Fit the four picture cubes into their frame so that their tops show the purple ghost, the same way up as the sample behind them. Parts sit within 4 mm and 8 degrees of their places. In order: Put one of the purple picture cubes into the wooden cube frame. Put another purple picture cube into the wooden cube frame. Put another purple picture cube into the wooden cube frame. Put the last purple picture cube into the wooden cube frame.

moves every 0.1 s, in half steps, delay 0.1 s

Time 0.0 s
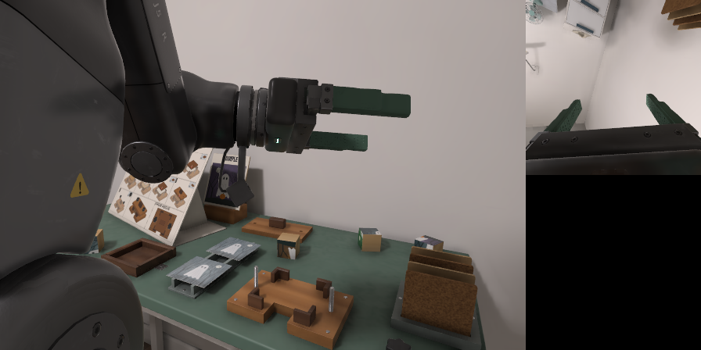C511 R533503340600507497500538592110e470420297

hold
B501504496
B504513485
B508525470
B512537456
B515547444
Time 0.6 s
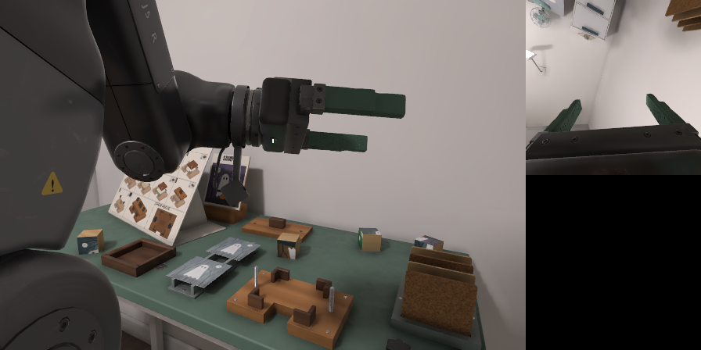C511 R531503338599507491505538592110e466420299

B518554436
B520558430
B521560429
B520558431
B519553436
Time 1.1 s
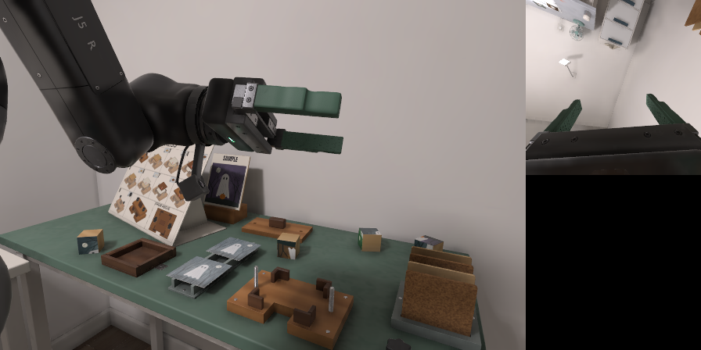C511 R518503332594507467528538588110e446420310

B516546444
B512536456
B507525470
B503512486
hold
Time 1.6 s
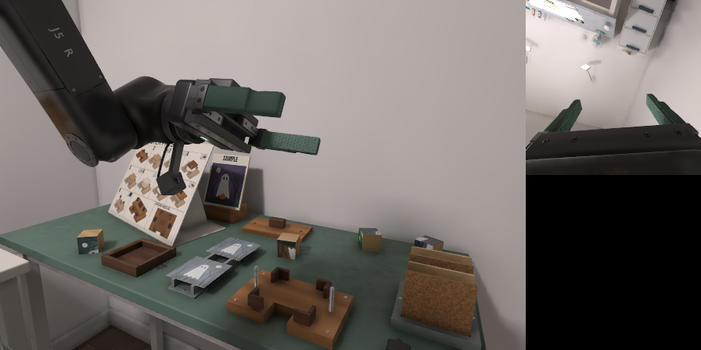C511 R509503331587507452542539582110e434420322

hold
R509512519514500497462 B500500500
R515524541526500494500
R521530552534502492500
R524530551536504491500
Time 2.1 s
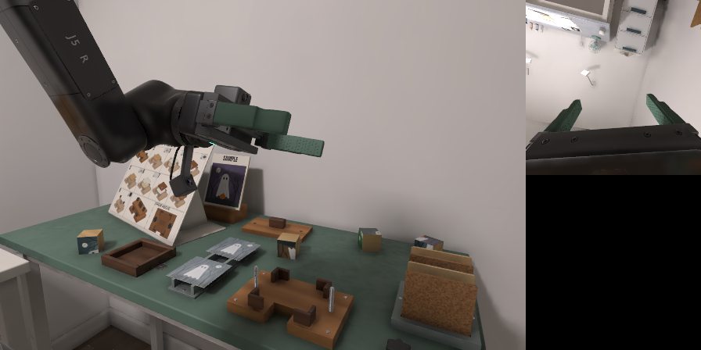C511 R512506336587511452544527586102e435421326

R524532551538504492500
R523532553538504492500
R521530552538506492500
R522530551536508491500
R521530548536508491500
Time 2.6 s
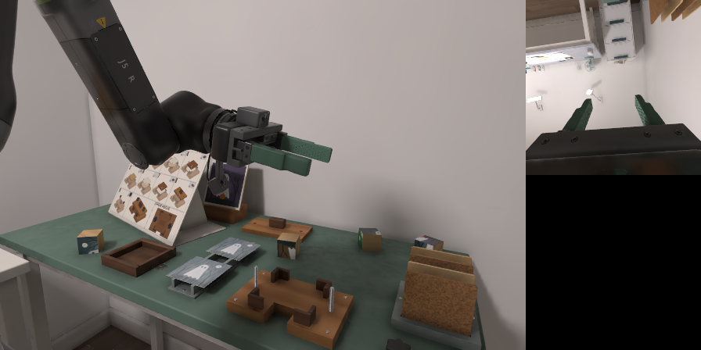C511 R518515351586520453549492587072e442425338

R521530548536508491500
R521528548536508491500
R521528548536508491500
R519528547536510491500
R519526547536510491500
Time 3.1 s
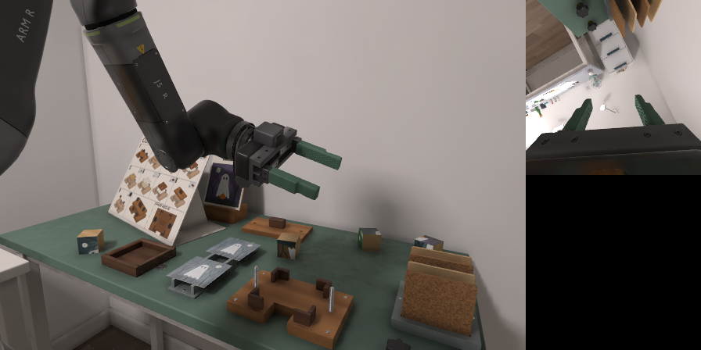C511 R524523364584529454554460574072e447430348

R519526547536510491500
R520526545536512491500
R518528545536512491500
R518526545536512491500
R518526545535512493500
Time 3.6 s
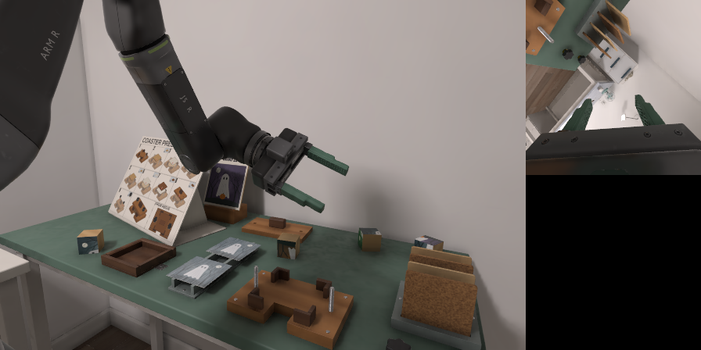C511 R530531377582537456556434550072e451436357

R518526545535512493500
R518526545536514491500
R518526545536514491500
R519524543535514493500
R519524543534514492500
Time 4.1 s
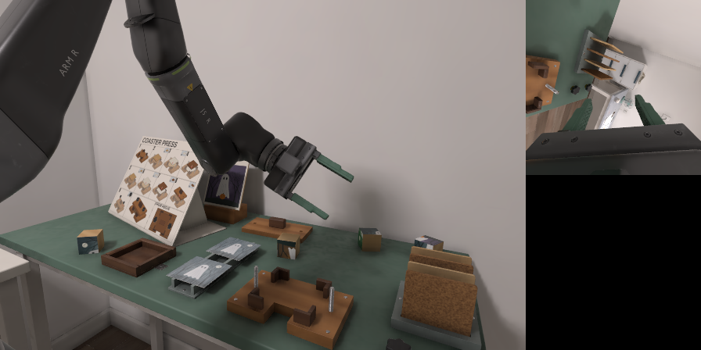C511 R535538389579546460555419517072e455442364

R518524545534514492500
R518526545535514493500
R519526543535516493500
R519524543535516493500
R518524545535516493500
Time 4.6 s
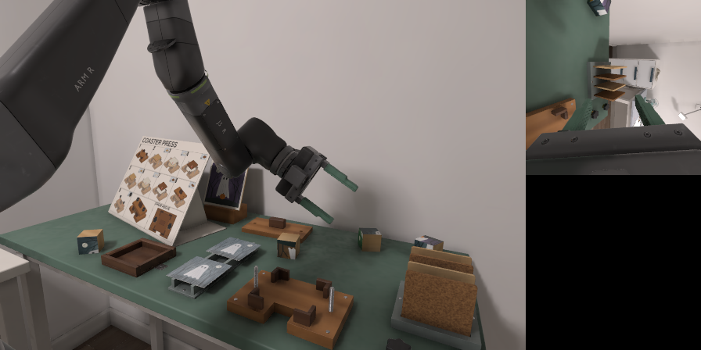C511 R541546402577553464550415482072e459448371

R518524545535516493500
R518526545533516494500
R518524545533516494500
R517524542535518495500
R517524542535518495500
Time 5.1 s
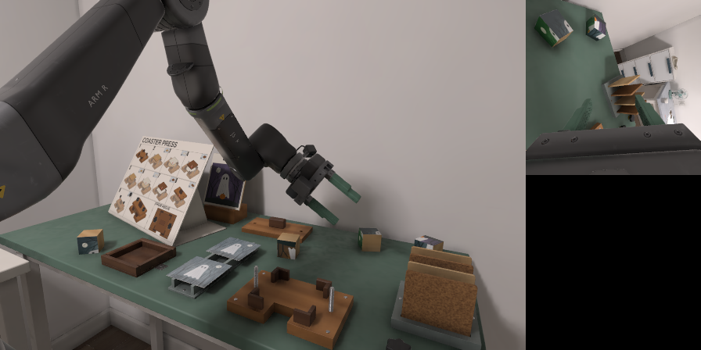C511 R546553414575559470539424449072e463456377

R519524543535516495500
R518524545535516495500
R516524544535518495500
R516522544534518497500
R517522542534518497500
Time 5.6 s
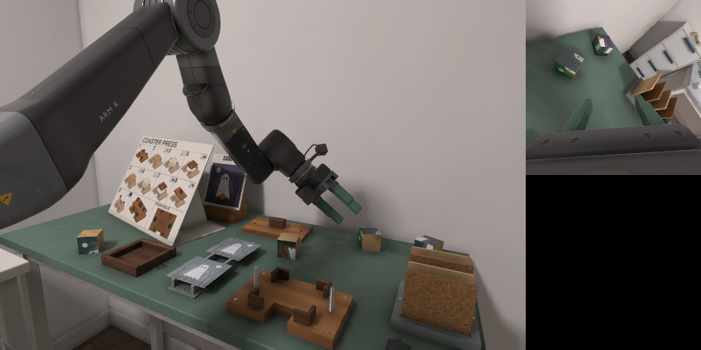C511 R551560426573564477525444421072e466464382

R519524543534518497500
R518524545534518497500
R518524545534518497500
R516522544534518497500
R517522542533518499500
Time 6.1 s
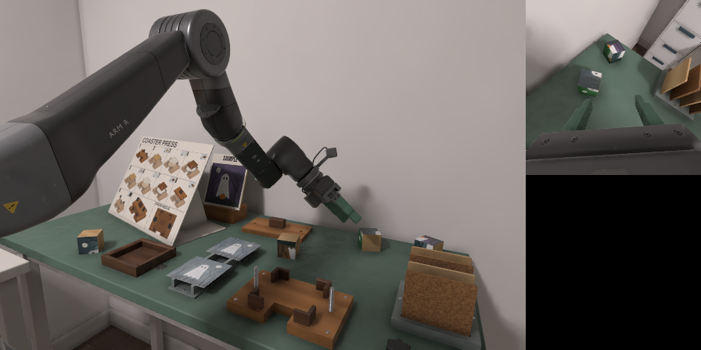C511 R556567439571569485508471405072e469473387

R517520542531518498500
R517518537531516498500
R511516531527514498500
R509512521518510499500
R504506512509504499500
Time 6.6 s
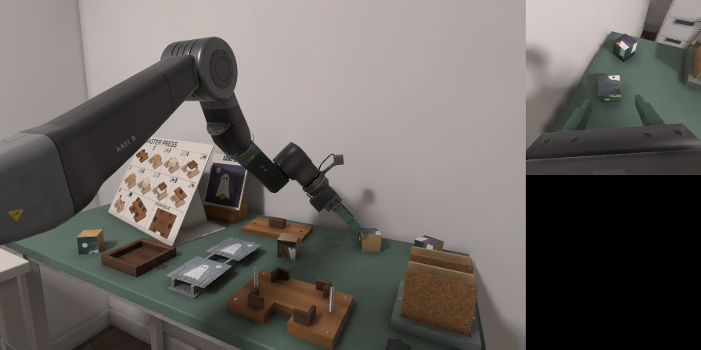C511 R561572449570571493492498400072e472482391

R500500504
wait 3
R499498497
hold
R498496495
hold
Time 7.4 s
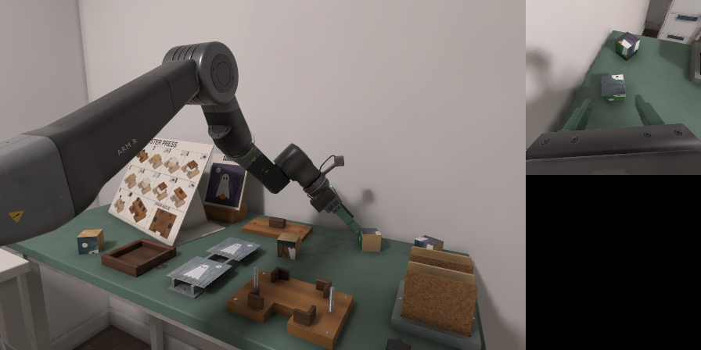C511 R561573450570571494492500400072e472483392

hold
hold
R519518497
R536536496
R538540497
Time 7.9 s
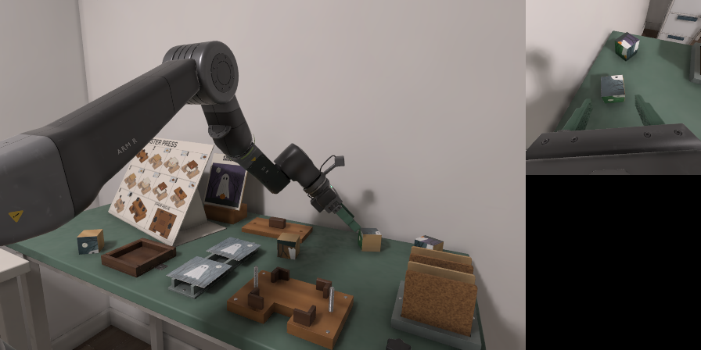C511 R562574449571571494492500400072e473484392

R529528497502498501500
R520520498
R517514496
R512510496
R510508498
